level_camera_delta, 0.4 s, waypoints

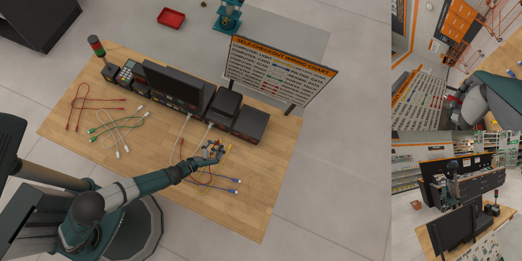R 94 991 316, 40 -14 90, 87 36 -33, 1, tips 19 33 107, 19 54 108, 6 46 62. Base. Camera 2088, 0 94 35, 100 0 0

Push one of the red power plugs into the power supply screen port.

R550550540473496525499t502517491i503484488m500499500 B500500500
